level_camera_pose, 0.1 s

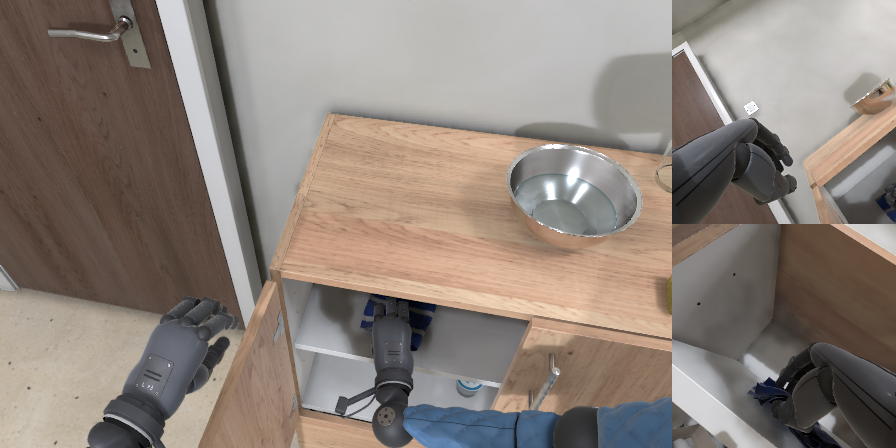R 72 939 574, 5 60 80, 4 -80 60, 17, tips 17 31 123, 25 64 124, 6 64 125, -14 63 121. L -156 624 362, 29 64 71, -24 77 -59, 12, tips 17 -32 124, 25 -61 124, 6 -61 124, -14 -61 121. Camera 1513, -2 75 66, 100 2 0
R518735393505560580504420560017t500500500i500500500m500500500r500500500 L461656341529564571476577441012t500500500i500500500m500500500r500500500

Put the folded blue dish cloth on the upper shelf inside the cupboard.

R518734394505559580503420559039t500483500i501508500m500508500r499509500
